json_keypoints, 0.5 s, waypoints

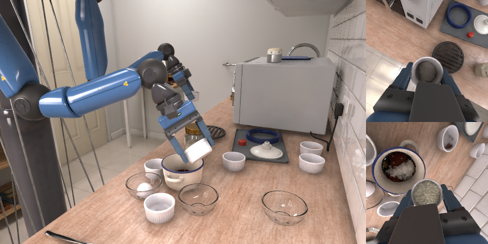R 600 -2 120, 48 14 -87, 64 62 45, 70. L 372 468 152, 47 17 -86, 34 -94 -1, 71. Base. Camera 836 -554 391, -43 85 -31, 90 44 -2
{"right": {"points": [542.6, -18.8, 224.4, 570.8, -30.1, 99.8, 628.7, 25.8, 140.5]}, "left": {"points": [315.4, 447.4, 256.1, 387.1, 425.4, 152.0, 356.6, 511.1, 152.6]}, "base": [0.0, 0.0, 0.000]}

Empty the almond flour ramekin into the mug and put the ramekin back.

{"right": {"points": [483.3, -3.8, 173.5, 574.2, -27.9, 88.8, 600.8, 28.5, 139.4]}, "left": {"points": [315.3, 447.3, 256.3, 385.5, 430.0, 152.2, 358.3, 506.4, 152.8]}, "base": [0.0, -0.1, 0.000]}
